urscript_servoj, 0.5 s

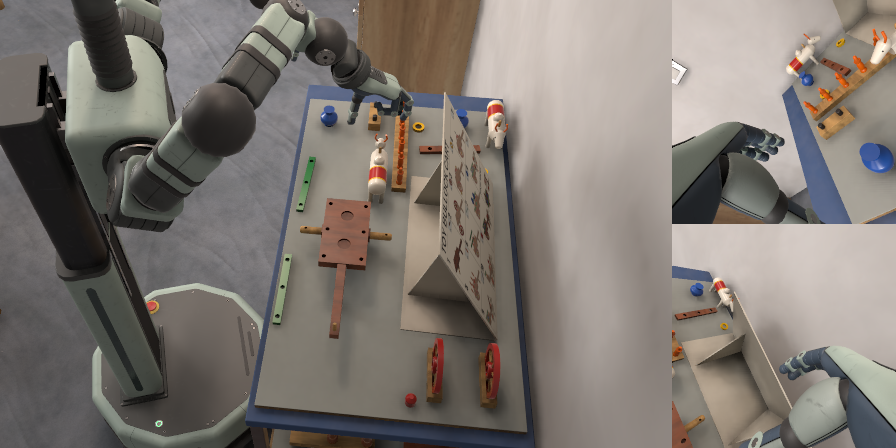R joints 153 27 62 107 69 -17 -12, 484 -127 391, 0 0 -100, 100 -1 0, 77, tips 13 -6 104, 20 81 106, 5 85 105, -9 34 56. L joints 142 79 41 124 54 16 -55, 467 336 182, 8 -1 -100, -99 7 -8, 81, tips 13 10 103, 18 -89 104, 3 -90 105, -11 -90 102. Torso joints 737. Base. Camera 207 -950 1171, 15 60 -78, 97 -23 2
servoj([2.6684, 0.4715, 1.0830, 1.8610, 1.2079, -0.3043, -0.2160]) # right
rq_move(13) # right
set_thumb([0.013, -0.006, 0.104]) # right
set_index([0.020, 0.081, 0.106]) # right
set_middle([0.005, 0.085, 0.105]) # right
set_ring([-0.009, 0.034, 0.056]) # right
servoj([2.4865, 1.3780, 0.7212, 2.1712, 0.9488, 0.2862, -0.9585]) # left
rq_move(0) # left
set_thumb([0.013, 0.010, 0.103]) # left
set_index([0.018, -0.089, 0.104]) # left
set_middle([0.003, -0.090, 0.105]) # left
set_ring([-0.011, -0.090, 0.102]) # left
set_torso([0.737])
set_base([0.000, 0.000, 0.0000])

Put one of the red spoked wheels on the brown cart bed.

servoj([2.7341, 0.7515, 1.0189, 2.3190, 1.2530, -0.1468, -0.0070]) # right
rq_move(138) # right
set_thumb([0.013, 0.015, 0.104]) # right
set_index([0.020, 0.060, 0.105]) # right
set_middle([0.005, 0.063, 0.105]) # right
set_ring([-0.009, 0.033, 0.057]) # right
servoj([2.4857, 1.3769, 0.7209, 2.1699, 0.9477, 0.2860, -0.9591]) # left
set_base([0.000, 0.000, 0.0002])
